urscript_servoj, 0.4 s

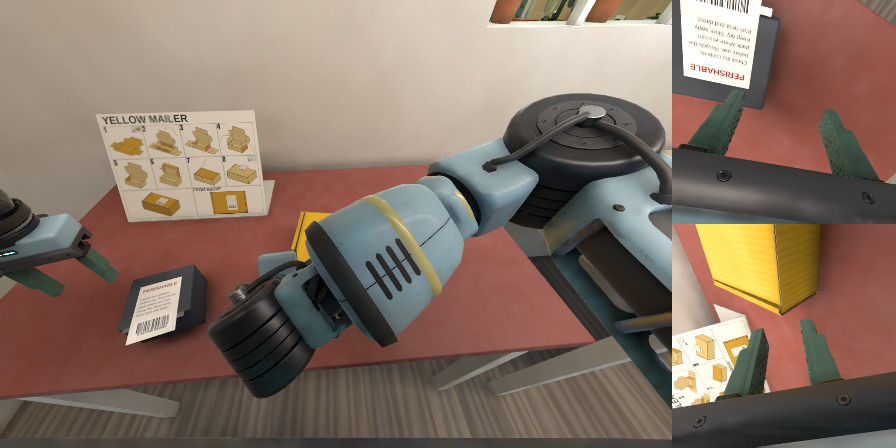R joints 131 -3 -104 119 52 -92 28, 422 82 137, 70 11 -71, -70 -11 -70, 30. L joints 131 84 -95 119 -86 96 -125, 402 427 156, -1 1 -100, -34 94 1, 68. Torso joints 372. Base. Head 0 46. Camera 209 -3 494, 69 0 -72, 0 -100 0
servoj([2.2799, -0.0497, -1.8151, 2.0785, 0.9039, -1.5994, 0.4831]) # right
rq_move(185) # right
servoj([2.2924, 1.4631, -1.6576, 2.0775, -1.4972, 1.6726, -2.1797]) # left
rq_move(98) # left
set_torso([0.372])
set_base([0.000, 0.000, 0.0000])
set_head([0.0009, 0.8034])

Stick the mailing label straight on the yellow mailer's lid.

servoj([2.2800, -0.0515, -1.8145, 2.0780, 0.9048, -1.6008, 0.4841]) # right
servoj([2.2924, 1.4650, -1.6575, 2.0779, -1.4972, 1.6723, -2.1810]) # left
set_base([-0.033, 0.042, 0.0716])
set_head([-0.0008, 0.8032])
